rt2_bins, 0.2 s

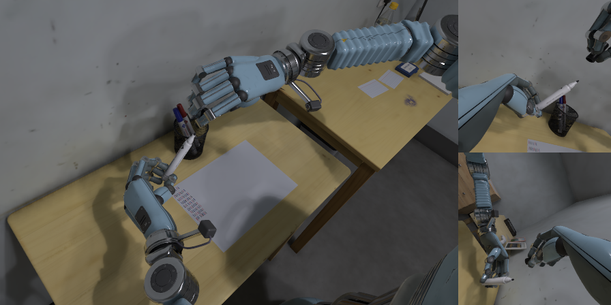R 586 147 289, 41 44 -80, -9 89 44, 4, tips 17 81 126, 25 102 127, 6 102 127, -11 96 122, -28 99 106. L 613 213 128, 24 -85 -46, -97 -19 -15, 10, tips 17 -74 126, 25 -100 127, 6 -101 127, -11 -94 122, -28 -97 106. Camera 320 438 665, 36 -54 -76, -68 -71 18

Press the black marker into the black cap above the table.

0 128 128 128 128 128 128 255 128 128 128 128 128 128 128 128 128 128 128 128 128 128 128 120 125 133 109 134 144 255 128 128 128 128 128 128 128 128 128 128 128 128 128 128 128
